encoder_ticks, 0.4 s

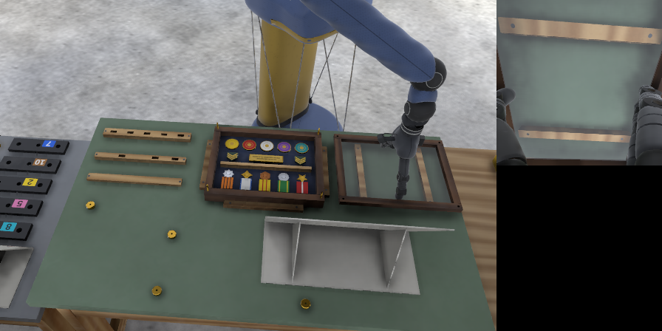R joints -56 142 37 103 -55 18 8, 774 -352 35, 0 0 -100, -77 64 0, 152, tips 0 -108 162, 15 105 172, -15 105 172. Torso joints 631. Base. Camera 1185 -1227 1094, -50 38 -78, 59 81 1
1410,3659,2463,3222,1425,2256,2140,152,0,-108,162,15,105,172,-15,105,172,631,0,0,2048

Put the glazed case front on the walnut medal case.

1473,3646,2456,3240,1394,2294,2130,152,0,-146,125,15,130,143,-15,130,144,631,0,0,2048
